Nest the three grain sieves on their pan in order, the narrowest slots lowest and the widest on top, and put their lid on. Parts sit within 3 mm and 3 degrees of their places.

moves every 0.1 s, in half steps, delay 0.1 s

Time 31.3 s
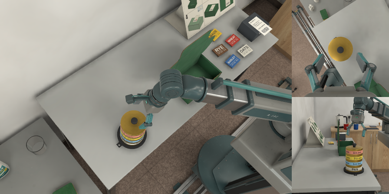C563 R518722345464593491476500597092e562678349

R537440509
R523464506
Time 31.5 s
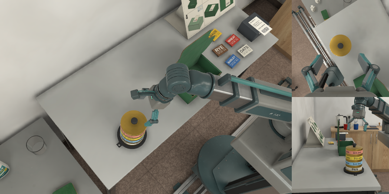C563 R522716345464593492476500597096e565672350

R512482504
hold
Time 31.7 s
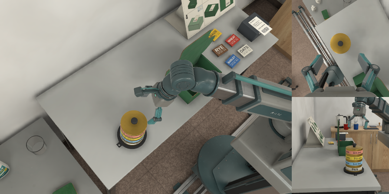C563 R524713346464593492476500597096e567669351

hold
hold
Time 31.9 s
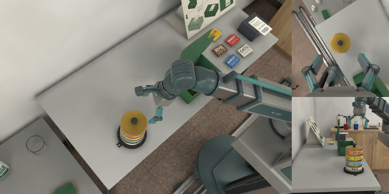C563 R524712346464593491476500597096e568669351

hold
hold
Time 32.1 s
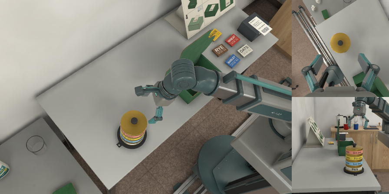C563 R524712346464593491476500597096e568668351

hold
hold
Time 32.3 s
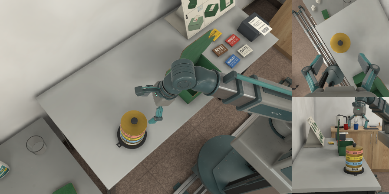C563 R524712346464593491476500597096e568668351

hold
hold
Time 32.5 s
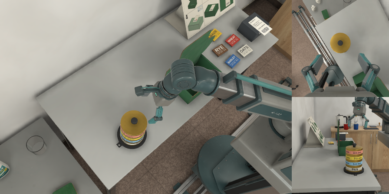C563 R524712346464593491476500597096e568668351

done
